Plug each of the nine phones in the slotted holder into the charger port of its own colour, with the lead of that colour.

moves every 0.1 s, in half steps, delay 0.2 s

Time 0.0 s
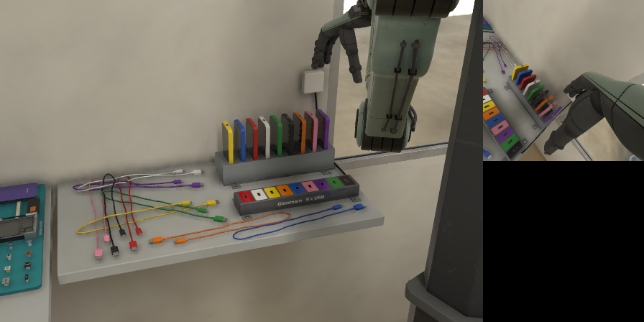C528 R557613576500600500440500580115t519487648i527625649m505626650r484626645e567613492

hold
B500500502
B500500507
B500500515
B500500522
R497500500 B500500529
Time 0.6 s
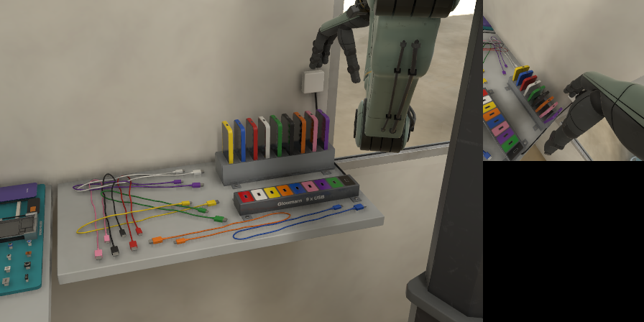C528 R555613576500600500439500579115t519487648i527625649m505626650r484626645e567613492

B500500535
B500500541
R499500499 B500500546
B500500551
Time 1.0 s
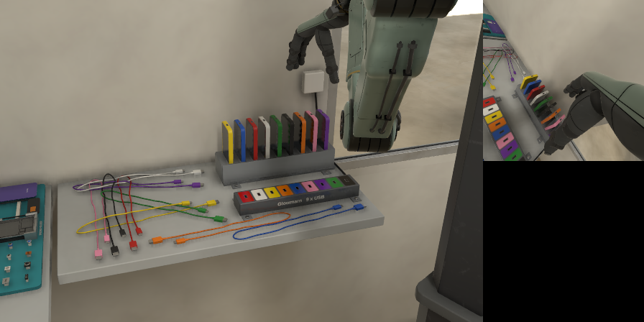C528 R539613574500600500431500573115t519487648i527625649m505626650r484626645e560613492

B500500555
R499498499 B500500559
B500500562
R499500499 B500500564
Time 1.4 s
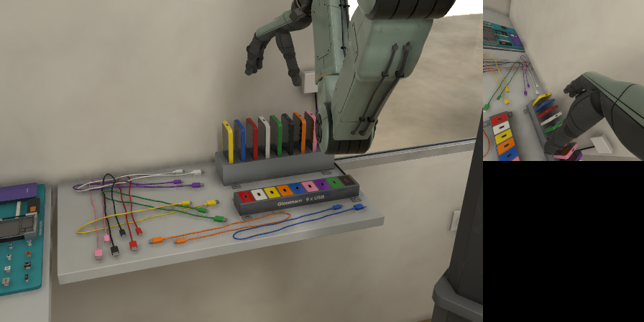C528 R514613567500600500420500561115t519487648i527625649m505626650r484626645e548613490

B500500566
B500500567
B500500566
B500500565
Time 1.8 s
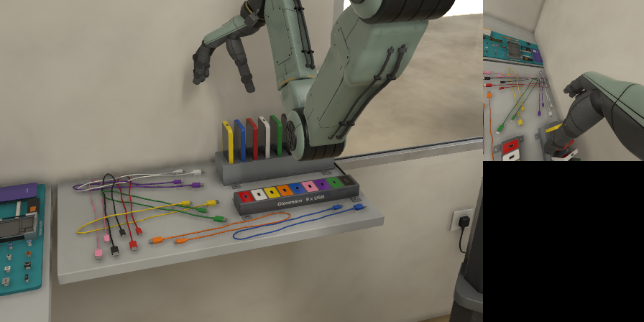C528 R485613553500600500410500543115t519487648i527625649m505626650r484626645e534613484

B500500564
B500500562
B500500558
B500500554
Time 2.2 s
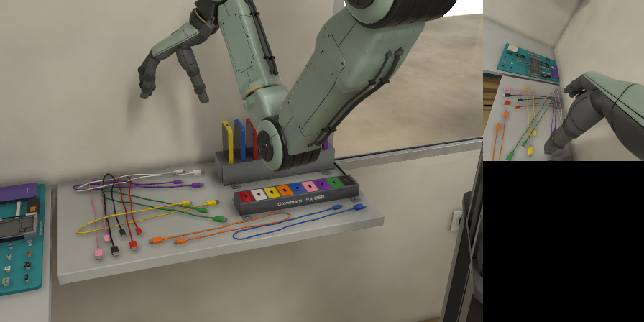C528 R459613534500600500403500524115t519487648i527625649m505626650r484626645e521613476

B500500550
R501500501 B500500545
B500500540
B500500533
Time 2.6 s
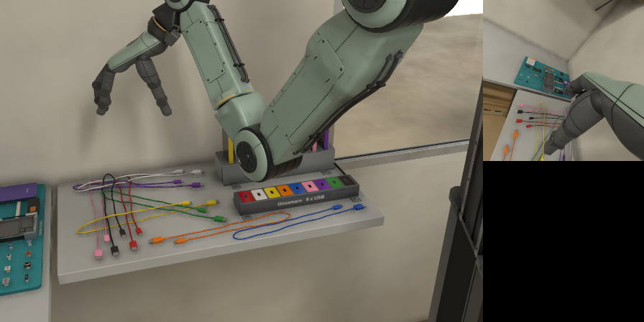C528 R441613514500600500400500508115t519487648i527625649m505626650r484626645e511613467

B500500527
R501498501 B500500520
B500500514
R503500503
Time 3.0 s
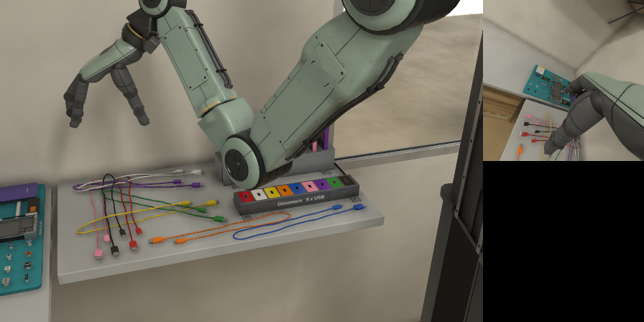C528 R432613502500600500400500498115t519487648i527625649m505626650r484626645e506613461

hold
hold
hold
R499500499
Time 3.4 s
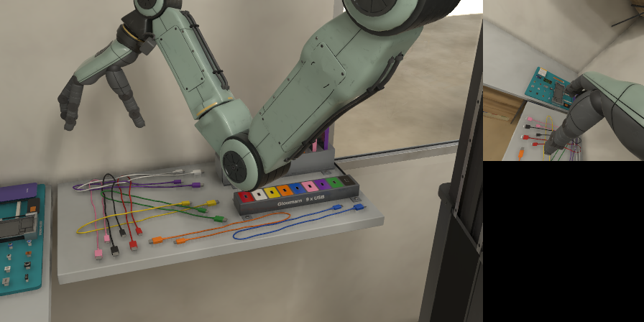C528 R431613500500600500400500497115t519487648i527625649m505626650r484626645e505613460

hold
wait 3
Ri498500500m500489500r500496501
Ri496500500m500459491r500473498
Ri494500499m501435465r501432476
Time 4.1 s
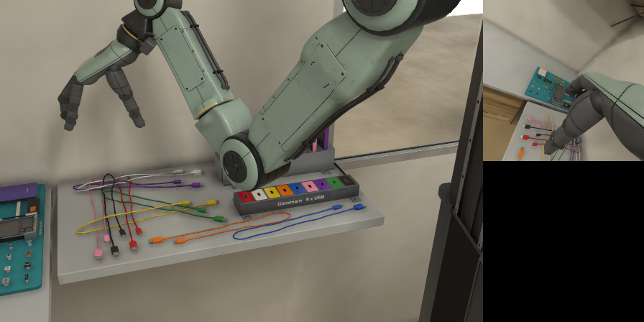C528 R431613500500600500400500497115t519487648i527625649m505626650r484626645e505613460

Ri494500499m503442446r502429446
Rm501468455r503454439
Rm501491473r502487457
Rm501499490r501501485
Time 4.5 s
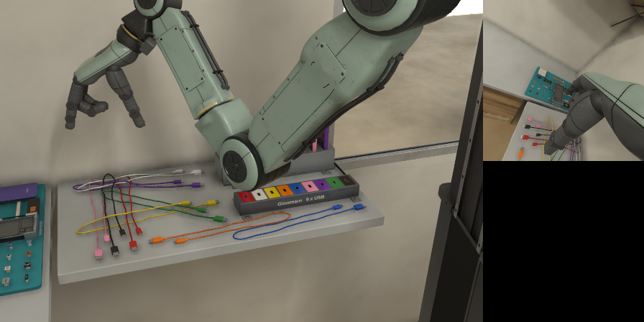C528 R431613500500600500400500497084t519487647i521625648m507557607r485552609e505613460

Rm500499495r500500495
Rm500499498
Rr500499498
hold
hold
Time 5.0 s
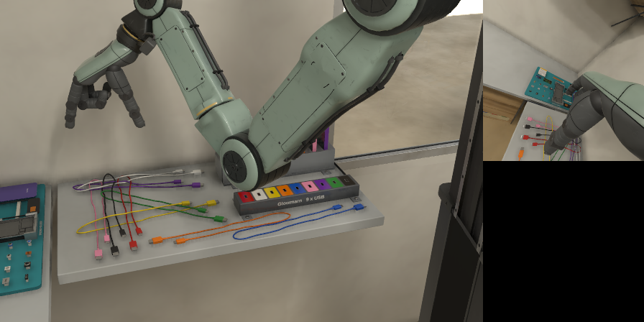C528 R431613500500600500400500497082t519487647i520625648m508552590r486548580e505613460

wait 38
R504506501500506500500t500502501i500491502
R510512504499514501500t500506501i500488502
R517522505499522501500t500509501i500486501
R523532507499532501500t500511501i500488500
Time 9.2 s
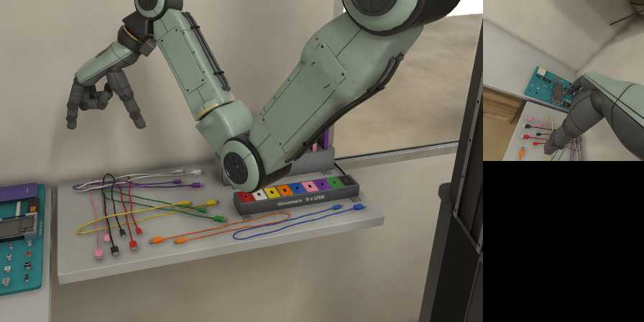C528 R431614500500600500400500500079t520488648i520620649m508552590r487548580e506613459

R530542511496544502500t500509501i500489500
R538550515495554503500t500506499i500489495
R542556513496558504500t499505498i500489489
R543560514497560503500t500507499i502490484
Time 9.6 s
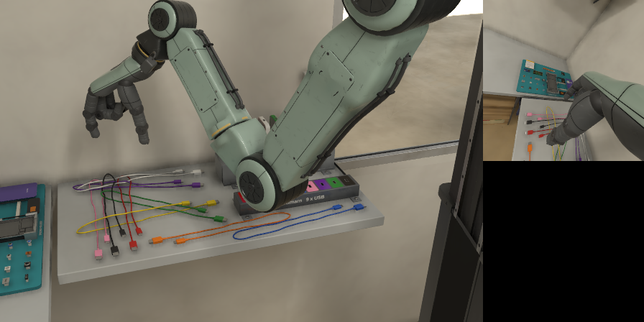C528 R437622502498600497404499529059t520500650i520604650m508552590r487548580e513619453

R543562514497562503500t500509499i502491485
R543562514496562502500t500509496i502491491
R542558513496560502500t501511489i502491497
R539554513497556503500t502511482i501490499
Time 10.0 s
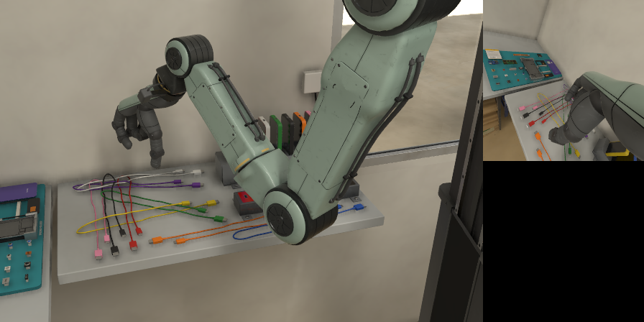C528 R447635505493600495428498569043t520509648i522590632m508552590r487548580e524627441

R532546509497548503500t502510484i501489500
R526536507499538501500t501510490i500495500
R517524505500526500500t501510497i501495500
R511516502499516499500t500509499
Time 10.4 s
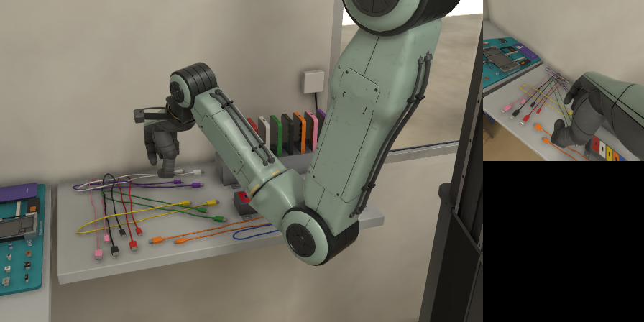C528 R455646508489599496460499592023t522523630i523577631m508552590r487548580e531630432

R504508501500508500500
R500502500500502500500t500506500i500499500
R500500500t501502500
Rt501502500
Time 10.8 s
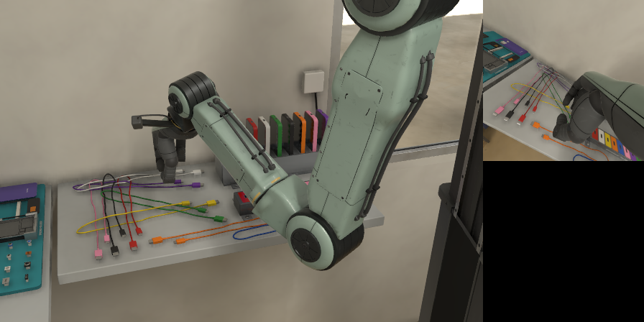C528 R457649509488599497471500596011t522533629i524574630m508552590r487548580e533631430

Rt500503500
Rt500502499i500497499m500500499
R500508500t500501500i500499500m500501500e500508500
R500520500t500501499i500499499e500520500
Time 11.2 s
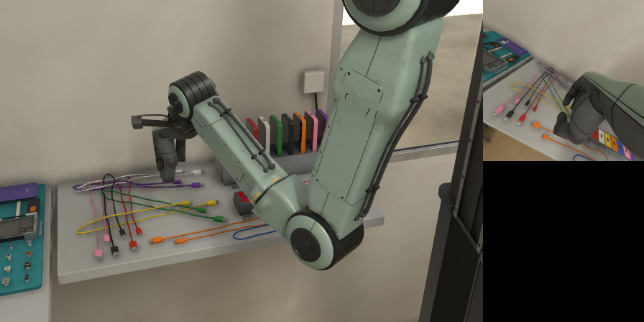C528 R457649509488599496471500596008t522536629i524574631m508552590r487548580e533631430

R500532500t500506498i501495498m500500498r500500498e500534500
R499544499t500501500i500501500m501500500r500501500e501540499
R499550499t500500501m500500501r500500501e503542497
R500548500m500500501r500500501e503540497
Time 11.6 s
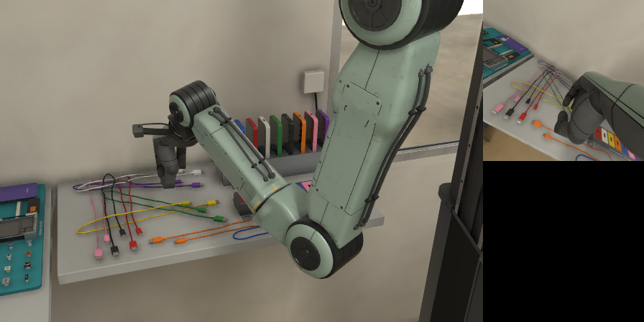C528 R457655509488599496471500596003t522540627i524571629m508553588r487548579e533635430

R500542500e501540499
R500538500e500540500
R500538500e500540500
R500536500e500540500
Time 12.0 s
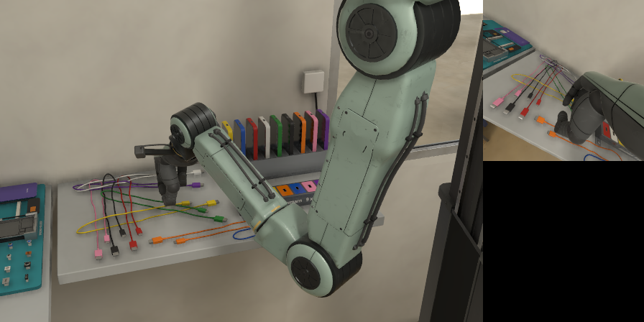C528 R457665509488599496471500596005t522539629i524574630m508552589r487548580e533644430

R500538500e500540500
R500538500e500540500
R500538500e500540500
R500538500e500540500
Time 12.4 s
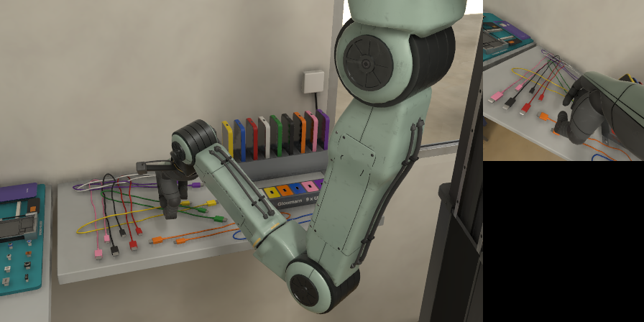C528 R457674509488599496471500596005t522539629i524574630m508552589r487548580e533653430

R500532500e497540503
R500518500e497530503
hold
hold
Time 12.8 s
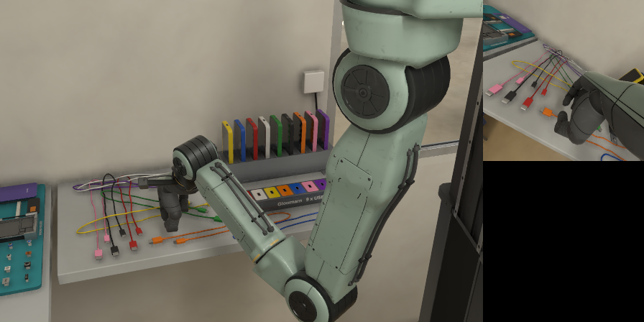C528 R457682509488599496471500596005t522539629i524574630m508552589r487548580e533662430

hold
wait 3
R501502499
hold
hold
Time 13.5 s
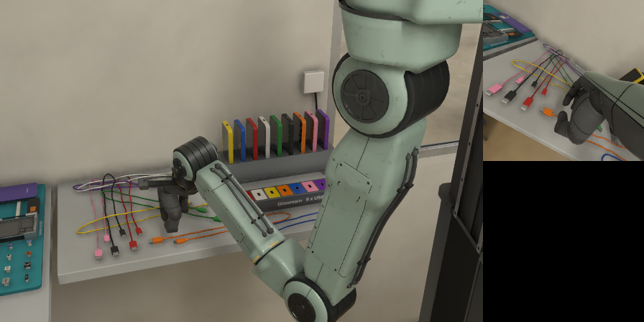C528 R457682509488599496471500596005t522539629i524574630m508552589r487548580e533663430

hold
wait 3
R499514499500502500500
R497530497
R497540497500502500500
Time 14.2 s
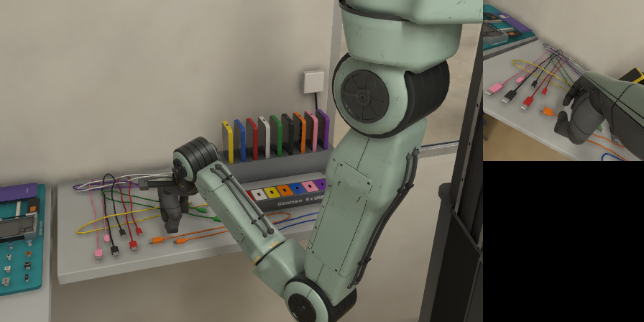C528 R457682509488599497471500596005t522539629i524574630m508552589r487548580e533664430

R497542497500504500500
R497532497
R499518499
R500508500
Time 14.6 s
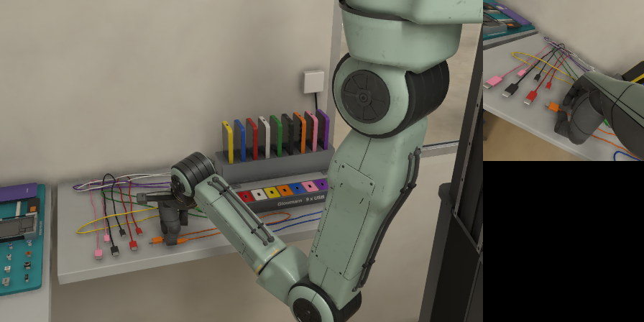C528 R456691508489599496473500596005t522539629i524574630m508552589r487548580e535664428

hold
hold
Rt500504501i500497501
Rt500505501i500496501
Ri500496500
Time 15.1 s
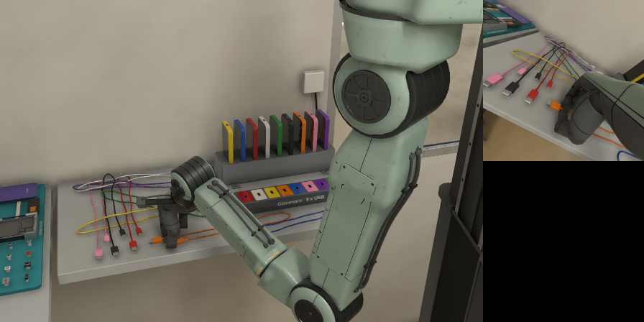C528 R456692508488599497473500596005t522539628i524574630m508552589r487548580e535664427

Rt500503500i501495500
Rt500502500i501495500
Rt500502500
Rt500502500i500496500
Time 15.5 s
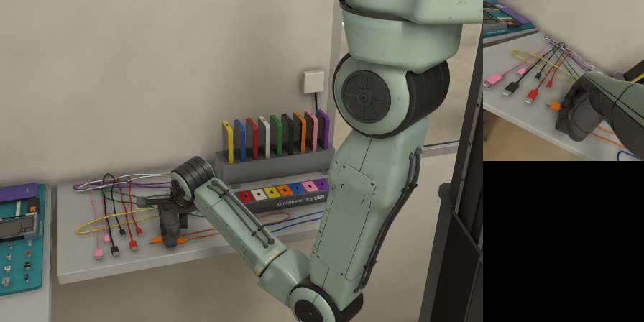C528 R456692508488599497473500596000t523544628i525569630m508552589r487548580e535664427

Rt500503501i500496501
Rt500503501
Rt500503501i501496500
Rt500504500i501495499
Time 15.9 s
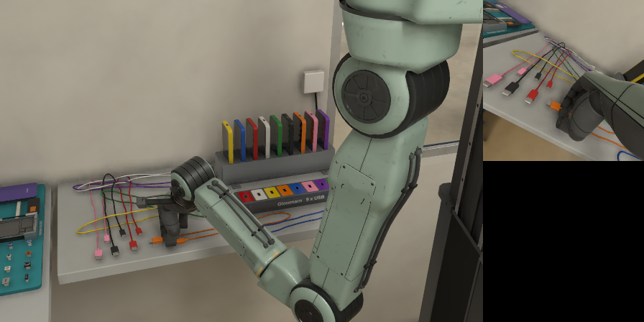C528 R456692508488599497473500596000t523546628i525564631m508552589r487548580e535664427

Rt500505497i501494497
Rt502517490i503484489m500500497r500500497
Rt504527481i505475480m500500496r500500496
Rt505530478i507472477
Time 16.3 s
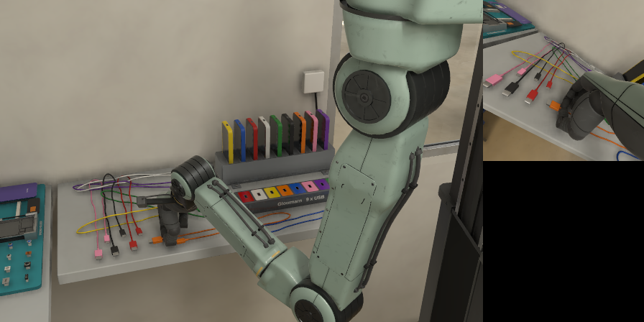C528 R456692508488599497473500596000t523547629i525563631m508552589r487548580e535664427

Rm500500496r500500496
Ri506473478m500500496
Rt505529479m500500496r500500497
Rm500500496r500501497
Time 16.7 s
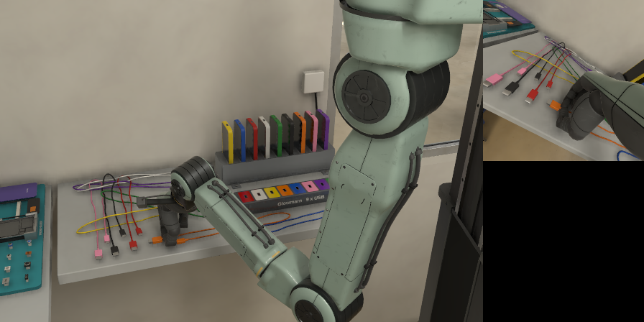C528 R456692508488599497473500596000t523548628i525562630m508552584r487548575e535664427

Rm500500496r500501497
Rr500501497
Rm500500497r500501497
R500500500m500501497
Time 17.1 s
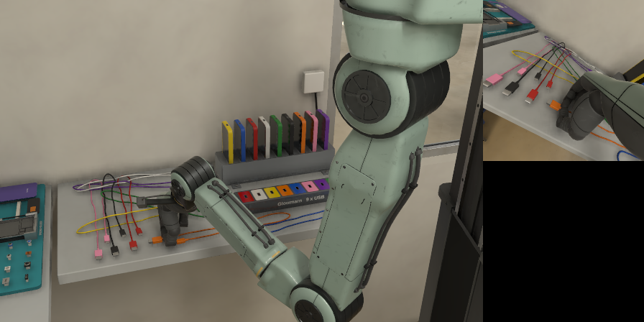C528 R456692508488599497473500596000t523548628i525562630m508553579r487549571e535664427

R500494500r500501498
R500482500m500501499r500502499
R500468500t504528480i506474479
R500472500t503525483i505477482m500501498r500501498
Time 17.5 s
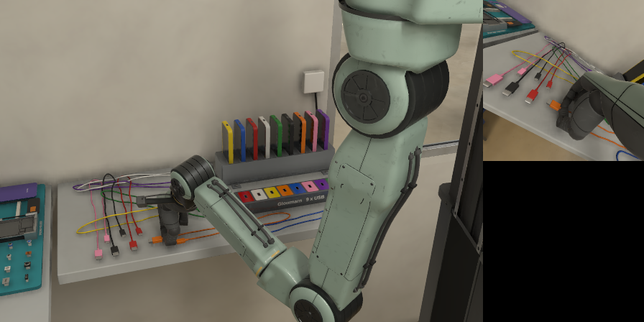C528 R456691508488599497473500596000t523548629i525562631m508553576r487551568e535664427

Rt503521487i505480486m500501497r500501497
R500498500t502517490i503484489
Rt502515491i503486491m500500499r500501499
Rm500500501r500500501
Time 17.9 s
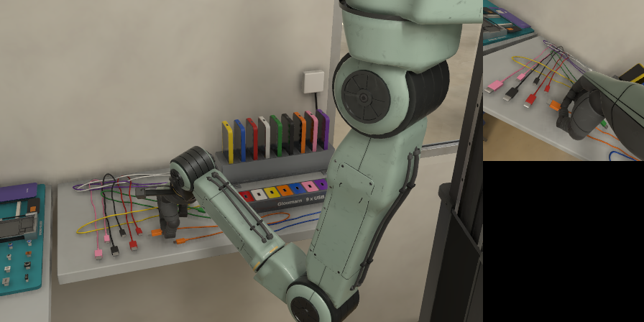C528 R456687508488599497473500596000t523548629i525562631m508555574r487552566e534664429

Rm500500502
hold
Rr500499501
R500494500501500499500
R501484501502500494500
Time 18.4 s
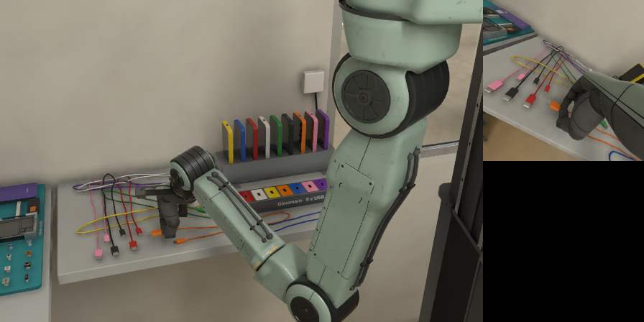C528 R456686508488599497473500596000t523548629i525562631m508555575r487552566e534664429

R507472507503502487500
R516464515504504480500
R527456527507504474500t502517490i503484489
R539452540509504465500
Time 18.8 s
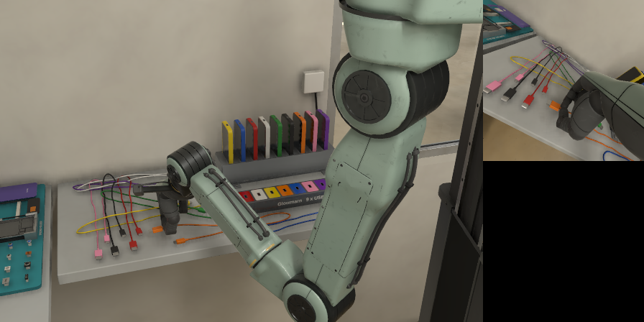C528 R457683509493600499474500596000t523548629i525562631m508555575r487552567e531663430

R554454553510504458500t502518489i503483488
R568460565513506455500t503521486i504480485
R579468573514506451500t503524484i504478483
R588476573514506451500t504526481i505476480
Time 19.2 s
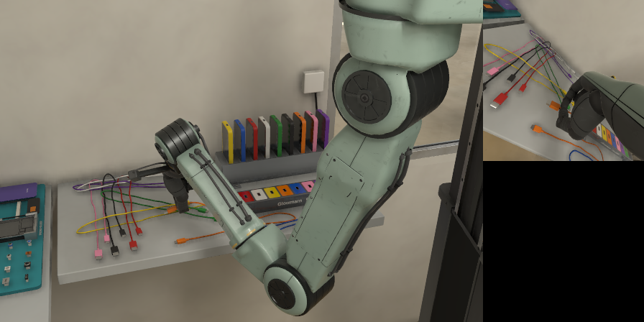C528 R467673517518598505477499597000t523548629i526562631m508555575r487552567e523660438

R596484567514506451500t504529479i506474478
R601486561514506451500t505530478i507473477
R605486553517506451500
R610486545517506451500
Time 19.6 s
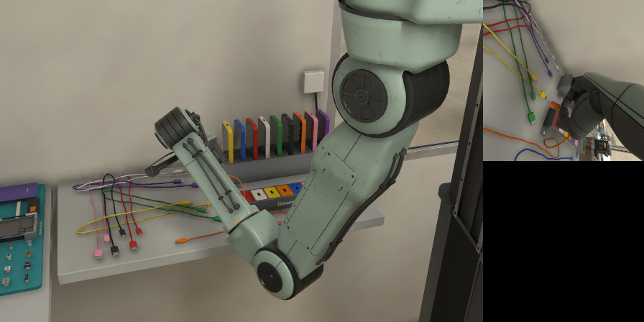C528 R488667533552585512481497598000t523548629i525562631m508555575r487552567e520658444

R608492535514506454500
R599500530513504458500
R584506523511502464500
R566512516508502473500
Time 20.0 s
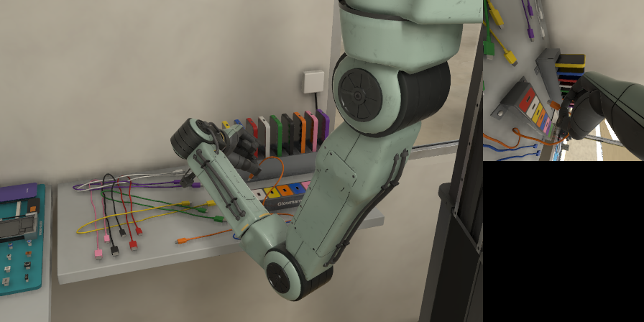C528 R512663544579559517484493599000t523549629i525562631m508555575r487552567e525659443

R546516511507502480500
R526520507503500487500
R512518505502500494500t505528479i507474478
R504512501t504525483i506476482m500500499r500501499
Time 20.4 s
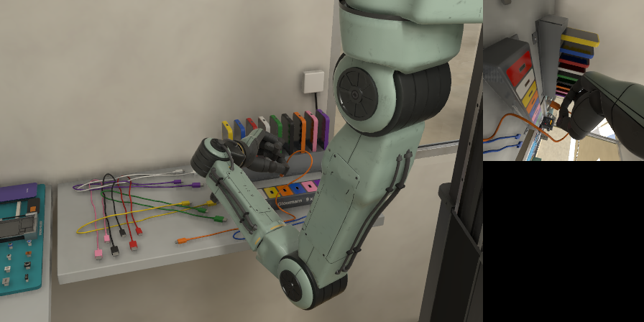C528 R528664548590540518485490598000t523549629i525562631m508555575r487552567e531661440

R501508499t503521486i505480485m500501498r499501498
Rt502517489i504483488
R500500500t502515491i503485490m500500499
Rm500499501r500500501
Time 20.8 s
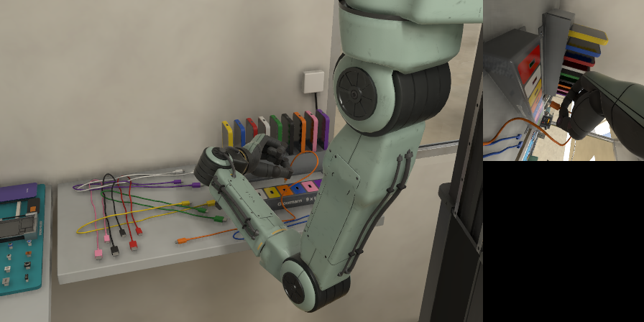C528 R530667548591538518485489598000t523548629i525562631m508555574r486552566e532662439

Rm500499502
hold
Rr500500501
hold
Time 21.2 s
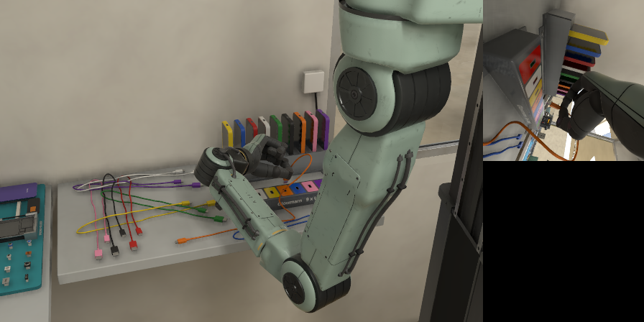C528 R530667548591538518485489598000t523548630i526563631m508555574r486552566e532662439

hold
hold
R500500500500492500500
R500500497500480500500
R501502496499466499500
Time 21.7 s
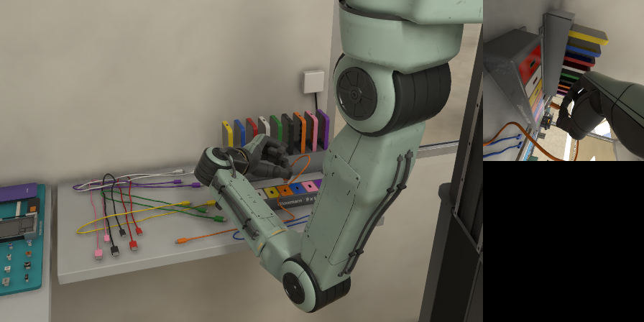C528 R530667548591538518485489598000t523548630i526563631m508555575r486552567e532662439

R500502494499452499500
R498502493500446500500t502518488i503482487
R498502493500444500500t503521486i504480485
R498502496501450499500t504525482i505476481
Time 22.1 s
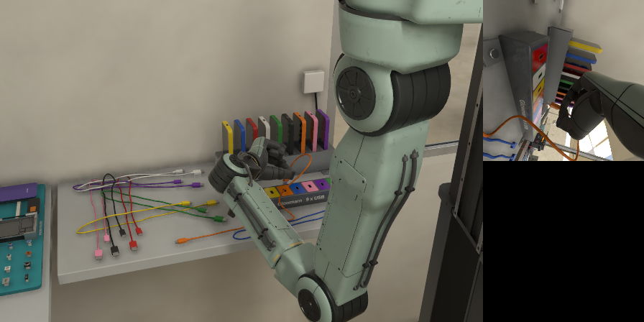C528 R529667549584538539461491592000t523548630i526563631m508555575r486552567e540665428

R500500497503462500500t504528480i506474479
R500500497500470500500t505530477i507472476
R499502499500472500500
R500502500500472500500
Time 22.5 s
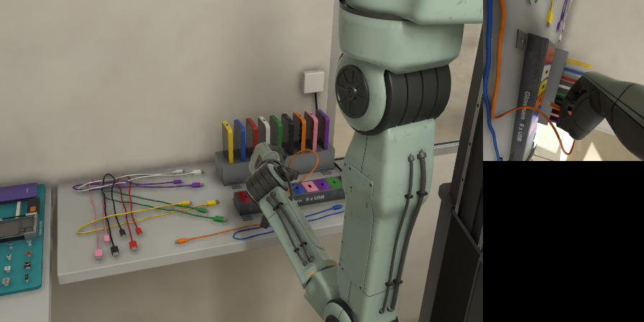C528 R528667549565537567431491572000t523548629i525562631m508555575r486552567e548666414

R501500499500474500500
R501500499500476500500
R501504499500476500500t504527480i506474479
R500502500500478500500t504525483i506476482
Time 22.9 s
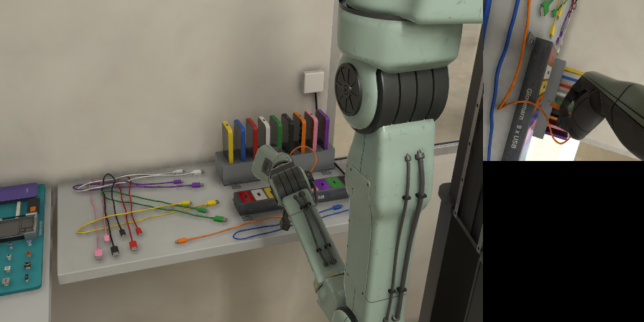C528 R527668549549537579418491556000t523549629i525562631m508555575r486552567e550665409

R500500500500478500500t504525482
R500500500500478500500t503521486i505479485m500500499r500500499
R500500500500478500500t502518489i504483488
R500502500499474499500t502515491i504485490
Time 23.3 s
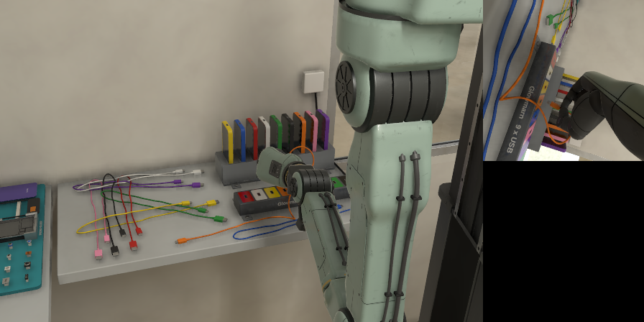C528 R526668549535537586409491541000t523548629i525562631m508555575r486552567e549665407

R500502500499470499500t502517490i504484489
R499502501500468500500t503520487i505481486m500500501r500500501
R499502501500468500500t503523485i505479484
R500500503500466500500t504525482i506476481
